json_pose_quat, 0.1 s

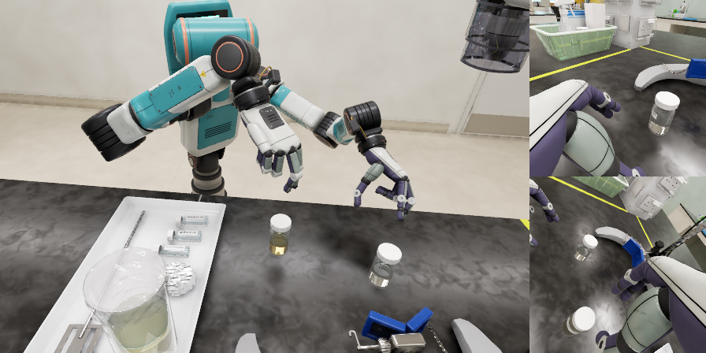R 639 -228 195, 0 -1 -100, 100 3 0, 53, tips 15 14 122, 24 82 123, 6 82 123, -9 31 78, -19 32 71. L 762 -26 89, 24 -61 -76, -95 -30 -6, 79, tips 15 0 122, 24 -94 122, 6 -95 123, -8 -31 78, -18 -32 71. Camera 996 -593 557, -59 55 -58, 66 75 4
{"right": {"position": [0.639, -0.228, 0.195], "rotation": [0.002, 0.696, 0.718, -0.003], "gripper": 0.053, "thumb": [0.015, 0.014, 0.122], "index": [0.024, 0.082, 0.123], "middle": [0.006, 0.082, 0.123], "ring": [-0.009, 0.031, 0.078], "little": [-0.019, 0.032, 0.071]}, "left": {"position": [0.762, -0.026, 0.089], "rotation": [0.183, 0.750, -0.562, 0.297], "gripper": 0.079, "thumb": [0.015, 0.000, 0.122], "index": [0.024, -0.094, 0.122], "middle": [0.006, -0.095, 0.123], "ring": [-0.008, -0.031, 0.078], "little": [-0.018, -0.032, 0.071]}}

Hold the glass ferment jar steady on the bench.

{"right": {"position": [0.660, -0.210, 0.202], "rotation": [0.003, 0.697, 0.717, -0.001], "gripper": 0.054, "thumb": [0.015, 0.013, 0.122], "index": [0.024, 0.081, 0.123], "middle": [0.006, 0.081, 0.123], "little": [-0.018, 0.033, 0.071]}, "left": {"position": [0.799, -0.036, 0.081], "rotation": [0.228, 0.741, -0.505, 0.378]}}
